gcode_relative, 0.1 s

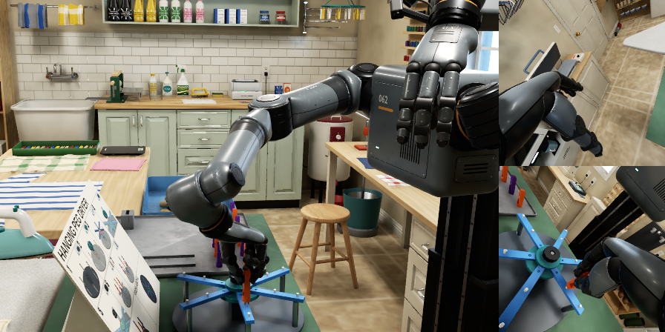R 488 55 132, -10 1 -100, -95 -29 9, 0, tips 17 39 122, 24 54 123, 6 58 124, -14 43 56. L 361 397 481, 0 0 -100, -73 -69 0, 96, tips 17 13 122, 29 -106 123, 6 -107 125, -18 -107 121. Base. Camera 808 1005 605, -31 -92 -24, -95 32 2

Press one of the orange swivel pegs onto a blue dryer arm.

T1 G91 G1 X-0.9 Y1.1 Z0.8 A-1.3 B-2.1 C-0.1 S0.0
